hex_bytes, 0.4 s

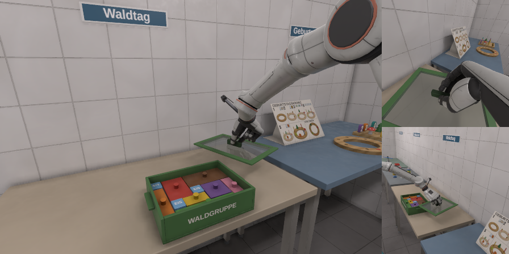R 213 313 845, -31 87 38, 77 0 63, 10, tips 21 49 176, 34 80 179, 9 81 178, -14 61 79, -31 60 72. Base. Camera 1329, -1 27 96, 100 3 0

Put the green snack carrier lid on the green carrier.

7974A37639BE7FC50DFFF800800800800800800800800800800800800800800800800800800
